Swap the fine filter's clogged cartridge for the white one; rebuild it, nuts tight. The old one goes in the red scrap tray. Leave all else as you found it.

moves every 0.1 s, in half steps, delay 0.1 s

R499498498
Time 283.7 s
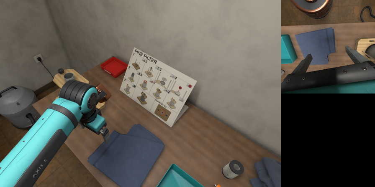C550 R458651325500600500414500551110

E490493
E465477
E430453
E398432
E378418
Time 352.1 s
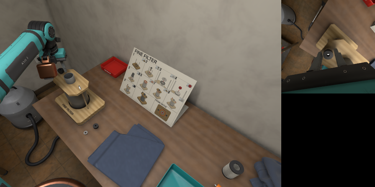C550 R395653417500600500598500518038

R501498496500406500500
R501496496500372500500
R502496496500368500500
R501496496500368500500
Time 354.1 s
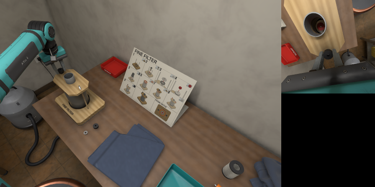C550 R395653417500600500433500426028

R501496497500368500500
R501496497500368500500
R500496498500368500500
R500496498500370500500
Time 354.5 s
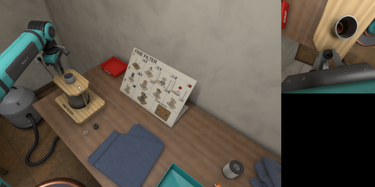C550 R395653417500600500510500401028

R501496498500406500500
R499496497500450500500
hold
hold
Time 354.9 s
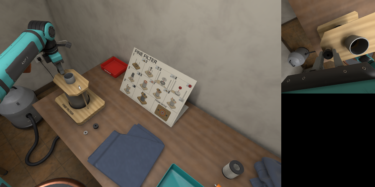C550 R395653417500600500567500426028

hold
R500496497500546500510
R500496497500594500500
R500498497500628500500
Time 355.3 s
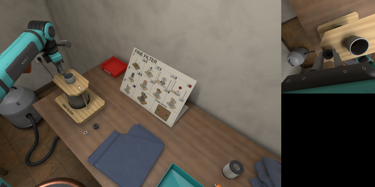C550 R395653417500600500563500423036

R502498496502632501500
R503498497502632501500
R502496496502634500500
R500498498500634500500
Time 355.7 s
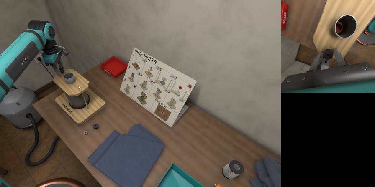C550 R395653417500600500487500401038

R499498498500632500500
R501498497502632499500
R502496496501632499500
R501496496501632498500
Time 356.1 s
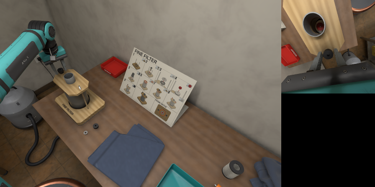C550 R395653417500600500418500443038

R501496498502632501500
R500498498502632498500
R500498496500632498500
R499498496500632498500
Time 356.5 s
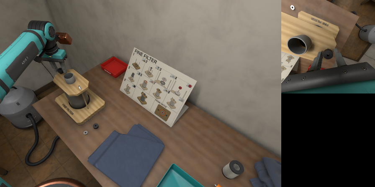C550 R395653417500600500403500523038

R501498497500632500500
R502496499500632500500
R501496496500632500500
R501496498500632500500
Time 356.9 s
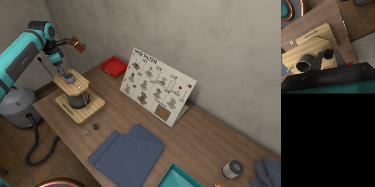C550 R395653417500600500452500588038

R501498496501632498500
R500498498500632500500
R500498496498632500500
R499498498498632501500
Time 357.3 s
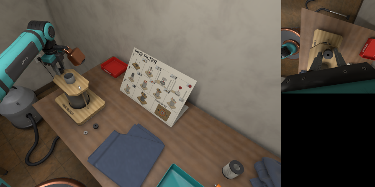C550 R395653417500600500533500594038

R501498497498632501500
R501498499500630500500
R502496497500596500500
R502496496500550500500
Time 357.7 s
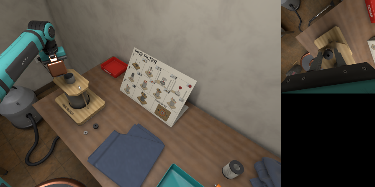C550 R395653417500600500592500539038

hold
hold
hold
R500496498500452500462
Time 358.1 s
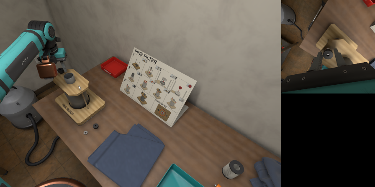C550 R395653417500600500598500518038

R500496498500406500500
R500496498500372500500
R501496498500368500500
R500496497500368500500
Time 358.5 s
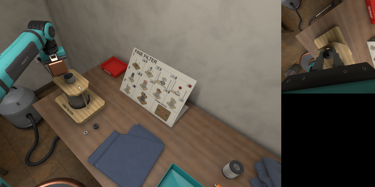C550 R395653417500600500580500560027

R500496497500368500500
R501496497500366500500
R501496497500366500500
R500496498500368500500
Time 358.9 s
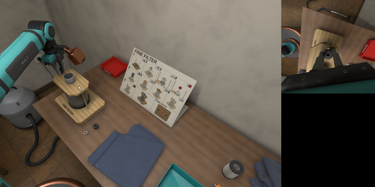C550 R395653417500600500510500600027

R500496498500368500500
R501494498500368500500
R499494497502368501500
R500494497501368501500
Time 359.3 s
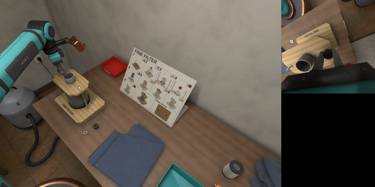C550 R395653417501600499432501574027

R500494497501368502500
R501494497501368502500
R501494496500368502500
R500494496500368502500
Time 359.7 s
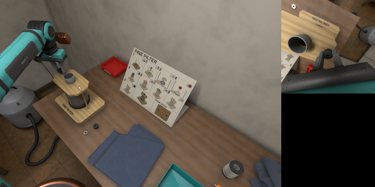C550 R395653417501600500400501500027

R501494496500368500500
R502494496500368500500
R501492496499368502500
R502492496499368501500
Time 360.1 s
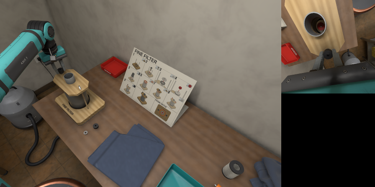C550 R395653417500600500433501426027

R501492497498366501500
R501492497500366500500
R502492498500368500500
R500498498500372500500
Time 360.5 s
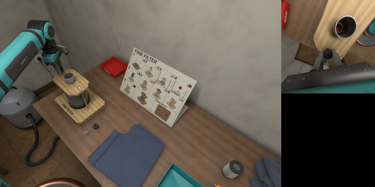C550 R395652417500600501511501401027

R501498498498406499500
R499498497498450499500
hold
hold
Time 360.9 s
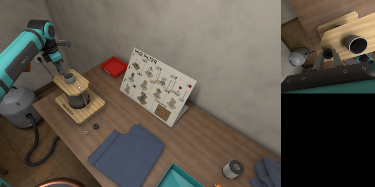C550 R395652417500600500567500426027

hold
R503482497
R501464496
R497442494
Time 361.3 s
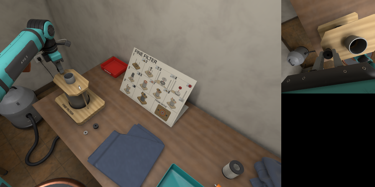C550 R395651417500600500567500426027

R487434494
R470456489500498500500
R451496482500496500500
R428550475500494500500
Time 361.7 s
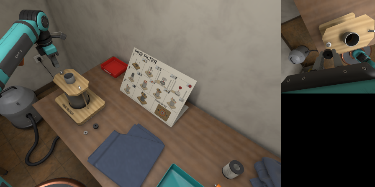C550 R392642416500600500568500426027

R411586469500492500500
R403612469501490501500
R405622469500488503500
R412628469500488503500
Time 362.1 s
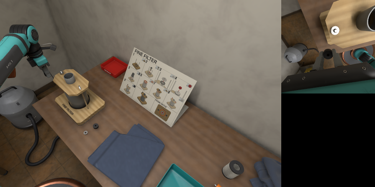C550 R376658411501600500571500430027

R421634473500490503500
R433640478501490501500
R444644480500490503500
R460644485
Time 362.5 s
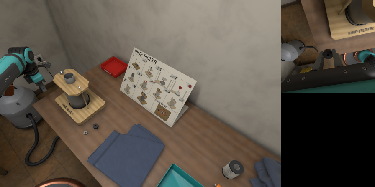C550 R362683407500600500576500435027

R474634488
R486604493500500500500
R496570495
R500534497
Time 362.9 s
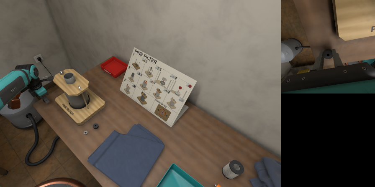C550 R357706406500600500577500436027

hold
hold
R502500499500500500513
hold
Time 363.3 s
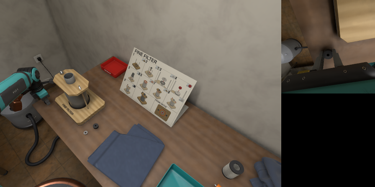C550 R357708405500600500577500436027

hold
R500496497
hold
hold
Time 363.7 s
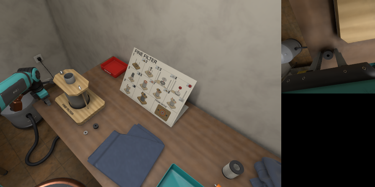C550 R358709405500600500577500436040

hold
R500470497500502500496
R500438497500506500500
R500394500501518502500
R502370499500530500500
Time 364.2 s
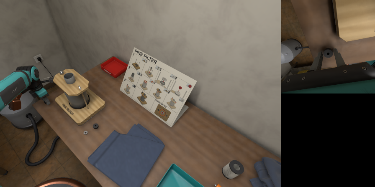C550 R357704405500600500576500435036

R503354500500540500500
R507350499500542500500
R521352503500542500500
R541356509500542500500
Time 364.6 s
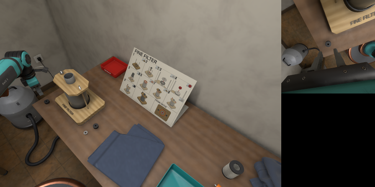C550 R358680406499600500561500421036

R569372519500542500500
R592390528501542498500
R616416532501542498500
R624438534501542498500
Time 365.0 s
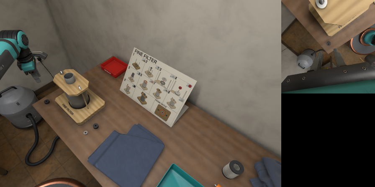C550 R368657409499600500538501408036

R618458531500536500500
R600472529500530500500
R572482519500520498500
R545490511500514498500
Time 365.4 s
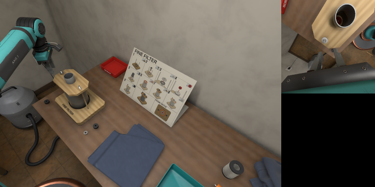C550 R388648415498600500516500401036

R524494505
R514496502500504498500
R508496499
hold
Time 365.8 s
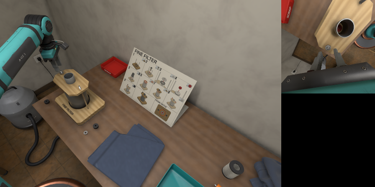C550 R395646417499600500509500400036

hold
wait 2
R500520496
R500540496
R500552496
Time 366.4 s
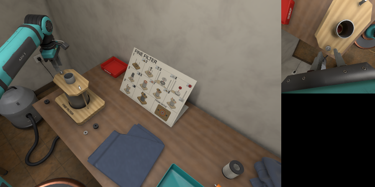C550 R395647417500600500509500400036

R500544498
R500528498
hold
hold
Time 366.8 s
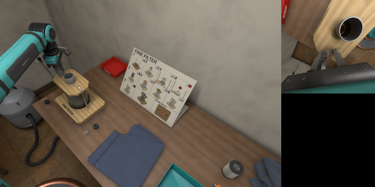C550 R395656417500600500509500400036

hold
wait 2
R502498496500500500464
hold
hold
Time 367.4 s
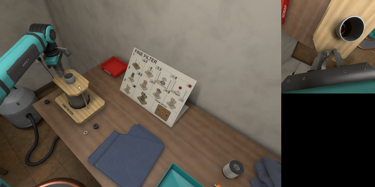C550 R395656417500600500509500400026

R500498498
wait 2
R500484498
R500466498
R502434496
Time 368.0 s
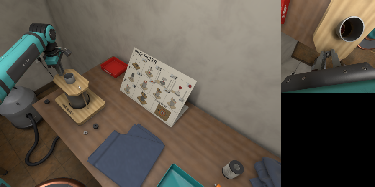C550 R395655417500600500509500400021

R511412495
R533406495500504500500
R559422495500510500500
R595462496500520500500
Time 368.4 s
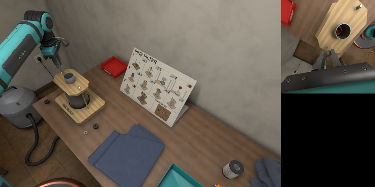C550 R398641417500600500508500400021

R625502495500528500500
R642538495500534500500
R646558494500536498500
R642572493500538498500
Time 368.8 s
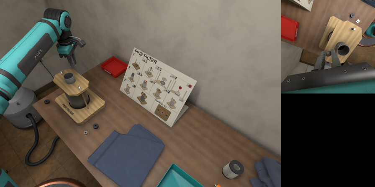C550 R420642416499600500491500400021

R636584493500538498500
R623600494500538498500
R608616496500538498500
R586630494501536497500
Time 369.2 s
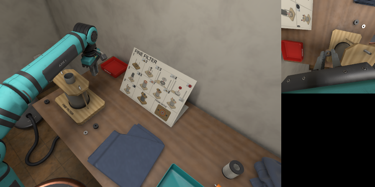C550 R444658416499600500467500405021

R564644495501534497500
R538652496501522497500
R517656498
R503646498
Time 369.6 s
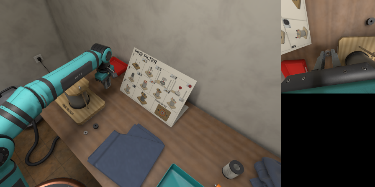C550 R455684415500600500450500413021

R499630498
R499598498
R499564498
R499530498
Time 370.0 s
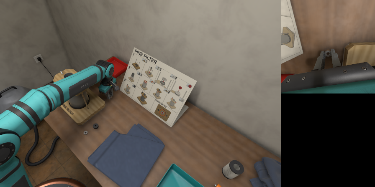C550 R455706416500600500450500413021

hold
hold
R499500498500500500514
hold
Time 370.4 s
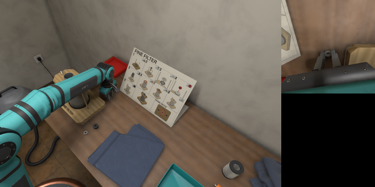C550 R455709415500600500451500413022

R499498498
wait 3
R499470498501500502531
R499438498
R501396497
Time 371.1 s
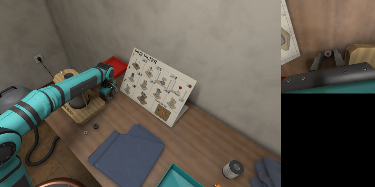C550 R455708415500600500451500413038

R501372497
R500356500
R500356500499502498500
R497366499499512498500
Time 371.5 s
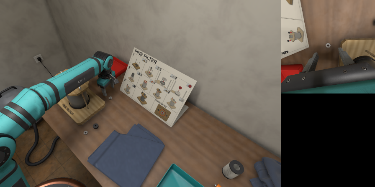C550 R455687415500600501451500413066

R495378496500528500500
R484378493500560500500
R469374489500588500500
R442378483500608500500
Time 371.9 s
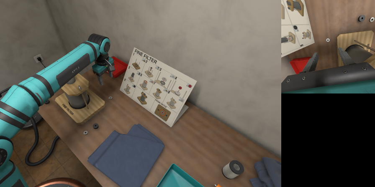C550 R454665415500600501437500422066

R422392475500614500500
R399418469500614500500
R385440465500612500500
R375460463500610500500
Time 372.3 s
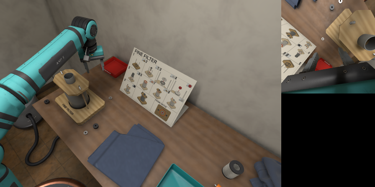C550 R442645412500600500402500480066

R373470461500608500500
R385482465500598500500
R406496472501582502500
R438506480501556502500
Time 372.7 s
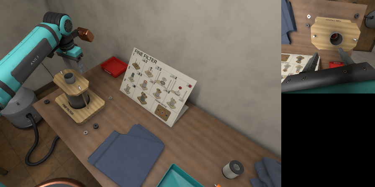C550 R419639405501600500411501546066

R466516489
R486516493500508500500
R496512496
R500506497
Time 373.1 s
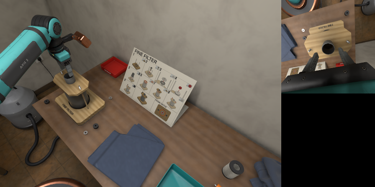C550 R411641403500600500425500567066

R500500497
hold
hold
hold
R500520497
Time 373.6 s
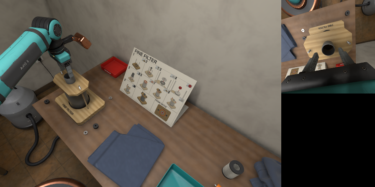C550 R411642403500600500425500566066

R499544499
R499558499
R500552497
R500532497
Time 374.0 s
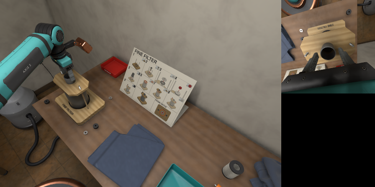C550 R411650403500600500425500566066

hold
hold
hold
R500498497500500500460
R500498497500500500460
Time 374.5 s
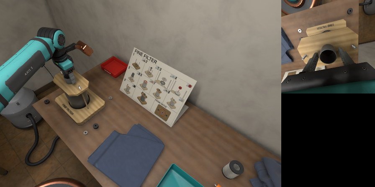C550 R411653403500600500425500566066

R500498497500500500460
R500498497500500500490
R500498497500500500490
R500498497500500500490
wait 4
R500484497
R500468497
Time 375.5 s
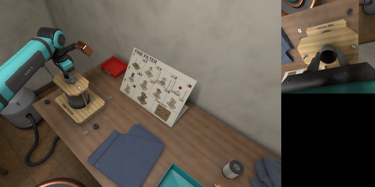C550 R411653403500600500425500566049

R500440497
R501420501
R509414513
R519426531
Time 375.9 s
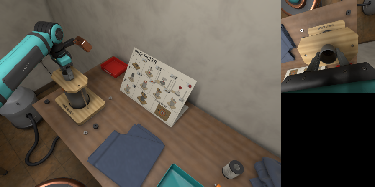C550 R411645403500600500425500566049

R535460560
R550496587
R561530609
R565550616
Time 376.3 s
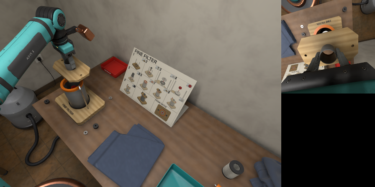C550 R416636412500600500425500566049

R564566614
R562578606
R556594597
R547608584
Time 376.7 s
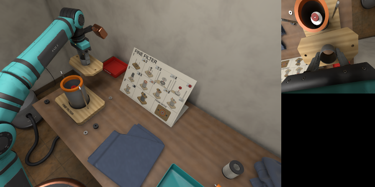C550 R428648434500600499425501566049

R536624565
R526636544
R516644524
R507644507
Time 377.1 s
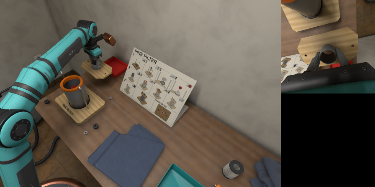C550 R435670447500600499425501566049

R503634497
R500618494
R502586496
R500556497
